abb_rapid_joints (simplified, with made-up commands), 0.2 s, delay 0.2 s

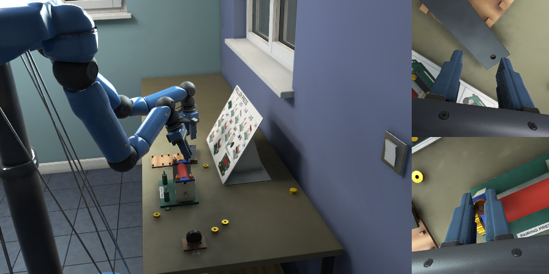R joints -39 17 92 -19 -102 -112, 495 33 135, 29 -19 -94, -56 -83 -1, 16. L joints 6 31 67 0 -98 4, 617 270 102, 1 0 -100, -17 98 0, 43. Torso joints 726. Base. Camera -76 -1279 868, 41 81 -42, 89 -46 -3
T_ROB_R: MoveAbsJ [-39.5,17.3,92.1,-19.4,-102.4,-112.1], v10, fine, tool0;
T_ROB_R: g_MoveTo 16.0;
T_ROB_L: MoveAbsJ [5.8,31.0,67.0,0.1,-97.7,4.3], v10, fine, tool0;
T_ROB_L: g_MoveTo 43.0;
Set_torso [725.9];
Set_base [0.0,0.0,0.0];

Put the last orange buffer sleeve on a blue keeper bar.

T_ROB_R: MoveAbsJ [-39.6,17.6,91.3,-19.5,-102.1,-111.8], v20, fine, tool0;
T_ROB_R: g_MoveTo 10.2;
T_ROB_L: MoveAbsJ [5.8,31.0,66.9,0.1,-97.6,4.2], v10, fine, tool0;
Set_base [0.0,-0.1,0.0];
